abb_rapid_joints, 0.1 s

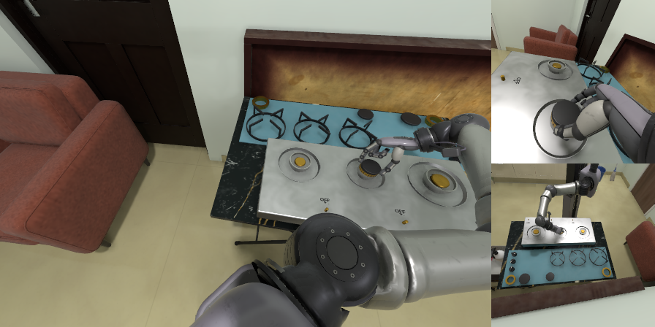R joints 92 134 85 76 -44 -93 -53, 112 -534 829, -4 52 -85, 100 9 0, 33, tips 12 8 105, 12 69 106, 5 38 53, -8 36 47. Torso joints 632. Base. Head -40 55. Camera 104 -49 1294, 44 -37 -82, -64 -77 0
MoveAbsJ [92.3,134.1,84.6,75.9,-44.2,-92.8,-52.9], vmax, fine, tool0;
g_MoveTo 33.1;
Set_thumb [12.2,7.9,104.5];
Set_index [12.3,69.4,105.6];
Set_middle [5.3,37.7,52.6];
Set_ring [-8.3,35.6,46.6];
Set_torso [632.2];
Set_base [0.0,0.0,0.0];
Set_head [-40.0,55.0];

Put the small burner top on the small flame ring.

MoveAbsJ [92.2,134.2,84.8,76.0,-44.1,-92.9,-52.8], vmax, fine, tool0;
g_MoveTo 37.0;
Set_thumb [12.2,4.4,104.5];
Set_index [12.3,72.8,105.6];
Set_middle [5.3,37.2,53.3];
Set_ring [-8.3,35.2,46.9];
Set_base [-0.1,-0.1,0.0];
Set_head [-39.9,55.0];
